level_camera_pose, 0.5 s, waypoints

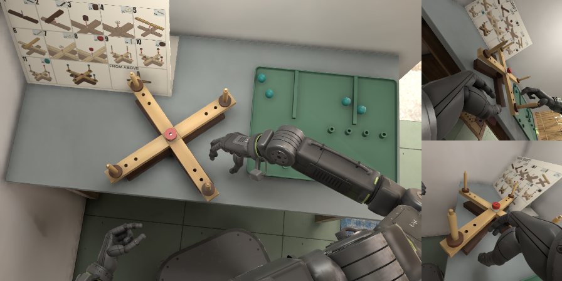R 29 1018 203, -28 90 -34, -76 1 65, 45, tips 13 10 105, 20 67 106, 5 68 105, -9 33 55, -18 33 50. L -175 1023 33, 91 -1 41, 37 -41 -83, 8, tips 12 -25 105, 13 -54 106, 6 -37 62, -8 -33 55, -18 -33 50. Base. Camera 1130, 0 97 25, 100 0 0
R507755301472590466424501565045t500500500i500500500m500500500r500500500l500500500 L456756258591499541537459417008t500500500i500500500m500500500r500500500l500500500 B500500500

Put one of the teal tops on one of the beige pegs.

R523759326465592482456501590039t500502500i500499500m500498500r500501500l501500500 Li499500500
